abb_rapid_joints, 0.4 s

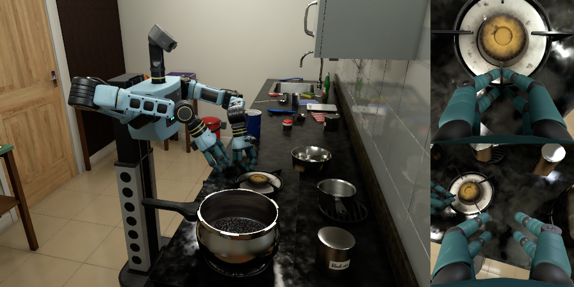R joints 32 124 -30 132 -70 42 -80, 426 -357 251, 54 14 -83, 25 -97 0, 40, tips 18 -28 131, 19 28 131, -19 28 131, -19 -28 131. L joints 78 1 -82 84 65 -78 126, 473 -139 129, 25 -26 -93, -71 -70 0, 2, tips 19 8 131, 19 -10 131, -19 -10 131, -19 7 131. Torso joints 715. Base. Camera 650 -1324 735, -23 89 -38, 97 25 -1
T_ROB_R: MoveAbsJ [31.6,123.8,-29.7,132.3,-70.1,42.2,-79.9], vmax, fine, tool0;
T_ROB_R: g_MoveTo 39.7;
T_ROB_R: Set_thumb [18.4,-27.9,131.2];
T_ROB_R: Set_index [18.6,28.0,131.0];
T_ROB_R: Set_middle [-18.6,27.7,130.8];
T_ROB_R: Set_ring [-18.6,-27.8,130.7];
T_ROB_L: MoveAbsJ [78.1,1.4,-82.5,83.5,65.0,-78.1,125.9], vmax, fine, tool0;
T_ROB_L: g_MoveTo 2.2;
T_ROB_L: Set_thumb [18.7,8.1,131.0];
T_ROB_L: Set_index [18.6,-10.3,131.3];
T_ROB_L: Set_middle [-18.6,-10.2,131.2];
T_ROB_L: Set_ring [-18.6,7.4,130.9];
Set_torso [715.5];
Set_base [0.0,0.0,0.0];

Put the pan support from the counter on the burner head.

T_ROB_R: MoveAbsJ [31.5,123.7,-29.6,132.2,-70.1,42.3,-79.9], vmax, fine, tool0;
T_ROB_R: g_MoveTo 39.8;
T_ROB_R: Set_thumb [18.4,-27.9,130.3];
T_ROB_R: Set_index [18.6,28.4,130.9];
T_ROB_R: Set_middle [-18.6,27.8,130.7];
T_ROB_R: Set_ring [-18.6,-28.6,130.6];
T_ROB_L: MoveAbsJ [77.9,1.5,-82.7,83.6,64.8,-77.8,126.0], vmax, fine, tool0;
T_ROB_L: g_MoveTo 28.1;
T_ROB_L: Set_thumb [18.7,21.4,130.8];
T_ROB_L: Set_index [18.6,-22.9,130.7];
T_ROB_L: Set_middle [-18.6,-25.6,130.6];
T_ROB_L: Set_ring [-18.6,24.9,130.4];
Set_base [0.1,-0.1,0.0];
